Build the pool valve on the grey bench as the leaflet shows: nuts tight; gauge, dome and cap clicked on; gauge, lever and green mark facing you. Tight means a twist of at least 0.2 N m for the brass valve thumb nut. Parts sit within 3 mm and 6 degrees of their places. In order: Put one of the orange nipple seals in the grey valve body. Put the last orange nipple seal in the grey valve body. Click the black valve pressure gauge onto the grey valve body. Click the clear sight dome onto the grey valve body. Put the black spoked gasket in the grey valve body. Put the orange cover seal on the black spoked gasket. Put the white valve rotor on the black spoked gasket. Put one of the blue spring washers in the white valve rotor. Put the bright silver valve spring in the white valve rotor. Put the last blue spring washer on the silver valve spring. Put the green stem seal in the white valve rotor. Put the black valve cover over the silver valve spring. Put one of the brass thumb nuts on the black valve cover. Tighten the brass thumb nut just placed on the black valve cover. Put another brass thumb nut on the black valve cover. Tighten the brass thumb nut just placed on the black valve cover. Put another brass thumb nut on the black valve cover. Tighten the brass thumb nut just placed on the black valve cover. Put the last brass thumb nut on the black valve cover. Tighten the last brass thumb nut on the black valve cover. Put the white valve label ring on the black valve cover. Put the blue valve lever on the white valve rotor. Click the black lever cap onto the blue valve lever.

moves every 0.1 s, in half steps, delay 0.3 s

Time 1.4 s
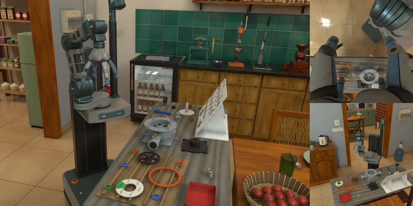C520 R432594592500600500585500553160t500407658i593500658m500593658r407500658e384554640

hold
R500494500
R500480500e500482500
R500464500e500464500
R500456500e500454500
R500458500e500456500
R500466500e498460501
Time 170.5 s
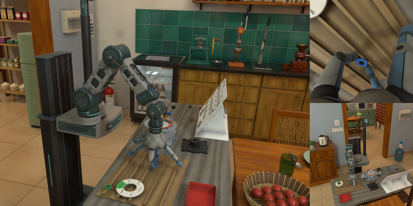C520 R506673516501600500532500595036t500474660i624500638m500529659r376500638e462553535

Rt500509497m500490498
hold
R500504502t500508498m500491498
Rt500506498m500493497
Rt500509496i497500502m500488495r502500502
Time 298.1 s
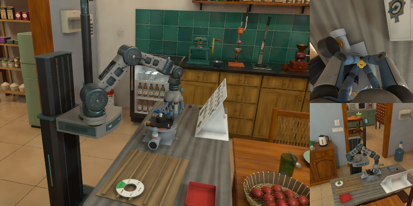C520 R532650604500600500510500401020t500481655i520500656m500520656r480500656e472559572

R500498502500572500500i489499494r510499495
R502498500500526500500i488499494r509499495
Ri488499494r509499496
Ri488498495r509498496
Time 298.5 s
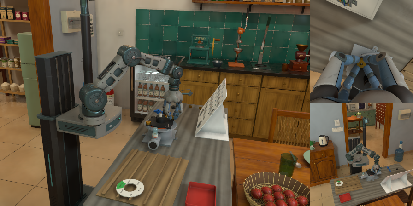C520 R532650604500600500430500428021t500481655i520500656m500520656r481500656e472559572

Ri488498495r509498496
Rt500503499i494499498m500494498r505499498
R500498502500496500500t500501500i500500499m500499500r500500499
R500498502500470500500t500498500i502500500m500502500r498500500
R500500500500424500500t500496500i504500500m500504500r496500500e498504500
R500500500500390500500t500495499m500504499r496500500
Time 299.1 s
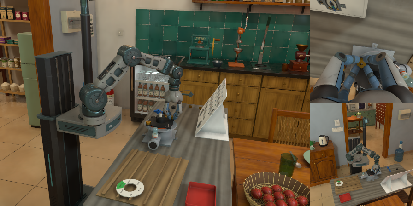C520 R532650604500600500422500437021t500481655i520500657m500520656r480500656e472559572

R500500500500378500500t500497500i503500499
R502500500500378500500t500497501i503500500m500502500r497500501
R500500498500380500500t500497501i503500500m500503501r497500501
R500498498500380500500t500497501i503500501r496500501e500502500
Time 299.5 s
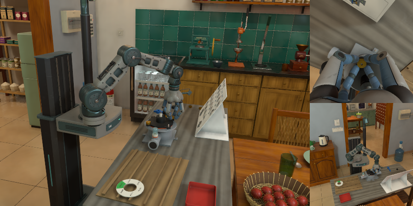C520 R532650604500600500460500408028t500477656i524500657m500524657r477500656e472560572

R500500500500378500500t500497501i503500501r497500501
R500500500500378500500m500502501
R500500500500380500500
R500500500500380500500r499500500
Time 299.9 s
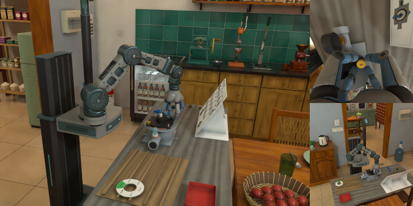C520 R532650604500600500546500411035t500473656i527500657m500527657r474500657e472559572

R500500500500378502500e502504500
R500500500500378502500r499500500
R498500500500380500500
R500500500500380498500
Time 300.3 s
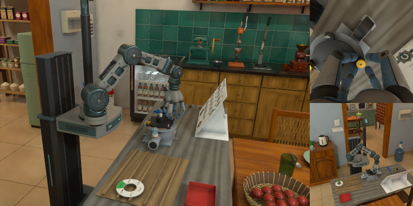C520 R532650604500600500598500480038t500472657i528500657m500528658r472500657e472558572

R500500500500378500500
R500500500498378500500e498502502
R500500500498380500500
R498500500500380500500
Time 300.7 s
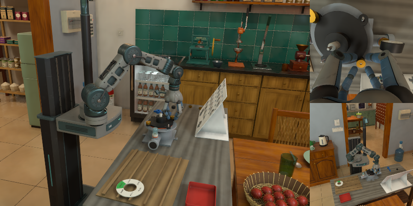C520 R532650604500600500577500564038t500472657i529500657m500529658r471500657e473558572

R500500500500378500500
R500500500500378500500
R500498500500380500500e498502500
R500500500500380500500
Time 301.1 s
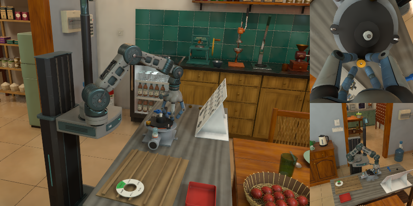C520 R532650604500600500498500600038t500472657i529500657m500529658r471500657e473557573

R500500500500380498500
R500500500500378498500
R500498500500378500500
R500500500500406500500e500504500
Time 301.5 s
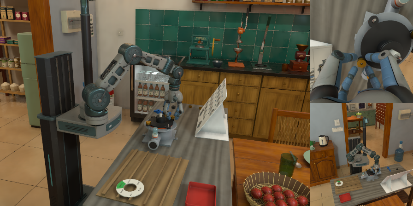C520 R532650604500600500421500562038t500472657i529500657m500529658r471500657e473557573

R500500500500454500500
hold
hold
hold
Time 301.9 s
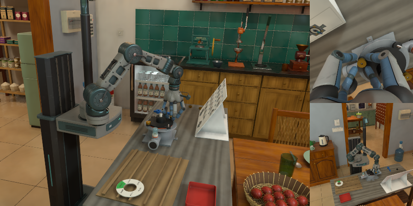C520 R532650604500600500401500484038t500472657i529500657m500529658r471500657e473557572

Rt500511500i488500500m500488500r511500500
hold
Rt500508500i492500500m500492500r508500500
R500500500500508500500t500501498i495500497m500495497r504500498
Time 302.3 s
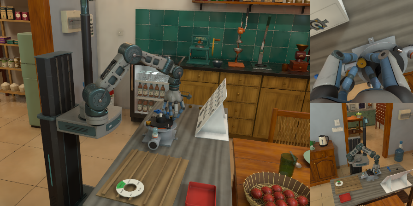C520 R532650604500600500402500479038t500472657i528500657m500529658r471500657e473557572

R500502502500550500500t500504496i491500494m500490494r507500495
R500502502500594500500t500505496i489500494m500489494r508500495
R500500502500616500500
R500498500500622500500t500506498i489500495m500489495r508500496
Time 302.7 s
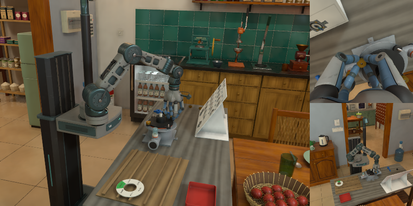C520 R532650604500600500401500485024t500479657i522500658m500521658r479500657e473557572

R500498500500622500500i487500494m500488494r509500496e498508500
R500498502500622500500t500507497m500487493r510500495
R500498502500622500500
R500498502500622500500
